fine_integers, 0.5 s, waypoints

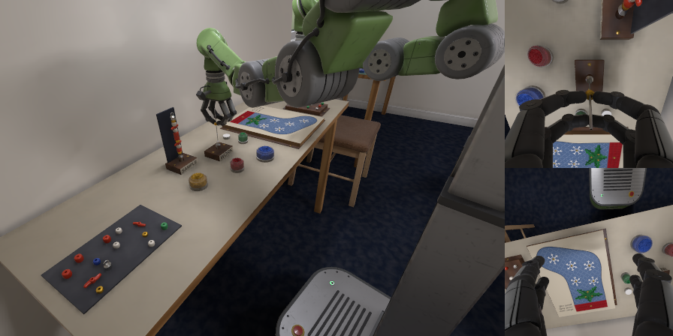R 451 -248 206, 0 0 -100, 0 100 0, 126, tips 18 -74 147, 18 74 147, -18 74 147, -18 -74 147. L 605 14 116, 0 0 -100, 99 16 0, 7, tips 18 12 130, 18 -11 130, -18 -6 129, -18 5 129. Base. Camera -62 567 495, 57 -61 -55, -74 -67 -2
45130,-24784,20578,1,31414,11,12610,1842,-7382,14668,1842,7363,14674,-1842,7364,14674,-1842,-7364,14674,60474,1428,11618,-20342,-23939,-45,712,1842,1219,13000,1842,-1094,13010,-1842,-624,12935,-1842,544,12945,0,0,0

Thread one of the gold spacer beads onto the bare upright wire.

45111,-24788,20580,2,31415,7,12610,1842,-7381,14668,1842,7362,14674,-1842,7362,14674,-1842,-7362,14674,60498,1369,10430,-20363,-23889,-22,972,1842,1429,12998,1842,-1199,13013,-1842,-725,12937,-1842,645,12948,-28,-2,0
